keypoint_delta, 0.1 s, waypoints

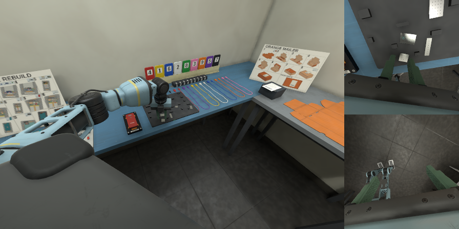R 458 237 -45, 0 100 0, 88 0 -48, 110. L -61 522 539, -1 100 0, 100 1 1, 30. Base. Head 29 43. Camera 1379, 0 68 73, 100 0 0

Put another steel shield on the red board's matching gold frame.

R500501501500499500500500500 L504504500500500501500500499 B500500500 E499500
